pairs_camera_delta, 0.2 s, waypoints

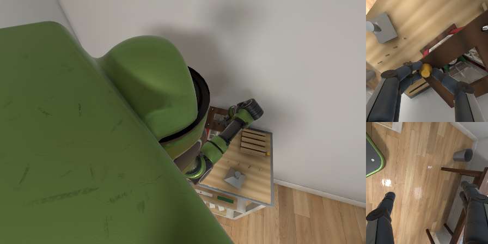R 405 717 578, 43 51 75, 90 -28 -33, 126, tips 0 -75 146, 12 74 147, -12 74 147. L 265 35 944, 2 61 80, -49 -69 53, 15, tips 0 16 144, 12 -17 146, -12 -15 146. Base. Head 68 55. Camera 998, 0 -58 -82

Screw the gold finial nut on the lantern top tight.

R: position x=+0 y=+0 z=+0 index index_x=+0 index_y=+0 index_z=+0 middle middle_x=+0 middle_y=+0 middle_z=+0 | L: position x=-1 y=+0 z=+0 rotation rx=+0.1 ry=+2.8 rz=+3.7 grip=-14 thumb thumb_x=+0 thumb_y=-20 thumb_z=-9 index index_x=+0 index_y=+20 index_z=-8 middle middle_x=+0 middle_y=+17 middle_z=-7 | base forward=+0 left=+0 turn_left=+0.0
